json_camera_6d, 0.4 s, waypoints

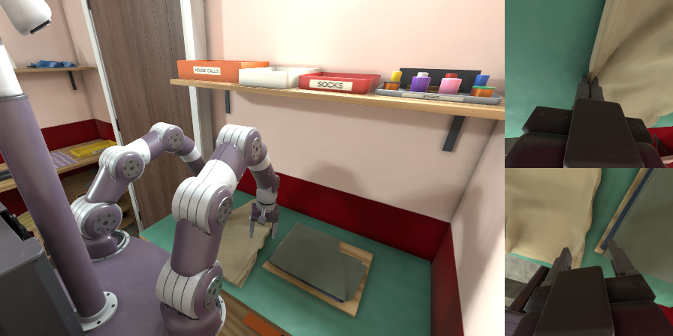R 37 245 890, -7 89 46, 100 6 3, 71. L -166 252 1076, 12 93 34, 82 10 -57, 7. Base. Camera 717, 1 -90 -43
{"right": {"position": [0.037, 0.245, 0.890], "rotation": [-0.003, -0.462, 0.887, 0.998, 0.057, 0.033], "gripper": 0.071}, "left": {"position": [-0.166, 0.252, 1.076], "rotation": [0.562, -0.351, 0.749, 0.817, 0.100, -0.567], "gripper": 0.007}, "base": [0.000, 0.000, 0.000]}

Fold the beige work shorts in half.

{"right": {"position": [0.039, 0.240, 0.900], "rotation": [0.250, -0.442, 0.862, 0.964, 0.200, -0.177], "gripper": 0.067}, "left": {"position": [-0.166, 0.251, 1.076], "rotation": [0.559, -0.358, 0.748, 0.820, 0.107, -0.562], "gripper": 0.006}, "base": [0.000, 0.000, 0.000]}
